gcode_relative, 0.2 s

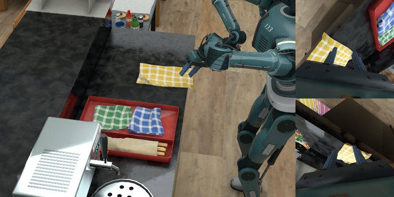R 355 -62 75, 60 -13 -79, -49 72 -49, 49. L 442 87 100, 51 7 -86, 70 54 46, 47. Base. Camera 407 1663 1359, 10 -74 -67, -99 -14 1

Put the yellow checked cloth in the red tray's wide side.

T1 G91 G1 X5.4 Y-5.6 Z-2.5 A-3.1 B-3.8 C5.1 S49.0
T2 G91 G1 X-9.3 Y-0.4 Z-0.4 A1.0 B-4.5 C-3.6 S47.1
